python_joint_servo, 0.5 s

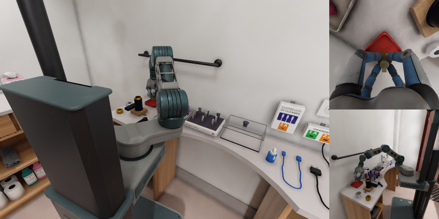R joints 42 -77 48 68 0 46 -46, 648 224 890, 25 18 -95, 12 97 22, 29, tips 0 -23 157, 24 0 157, 0 25 157, -25 0 157. Torso joints 574. Base. Camera -326 -307 1351, 81 36 -47, 41 -91 1
arm.servo_j([0.725, -1.348, 0.839, 1.193, -0.003, 0.797, -0.799])
arm.gripper.move(0.029)
arm.move_thumb(0.000, -0.023, 0.157)
arm.move_index(0.024, 0.000, 0.157)
arm.move_middle(0.000, 0.025, 0.157)
arm.move_ring(-0.025, 0.000, 0.157)
torso.move(0.574)
base.move(0.000, 0.000, 0.000)

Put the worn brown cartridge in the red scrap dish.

arm.servo_j([0.732, -1.348, 0.897, 1.217, -0.007, 0.714, -0.803])
arm.gripper.move(0.014)
arm.move_thumb(0.000, -0.011, 0.151)
arm.move_index(0.007, 0.001, 0.149)
arm.move_middle(-0.001, 0.004, 0.147)
arm.move_ring(-0.010, 0.001, 0.149)
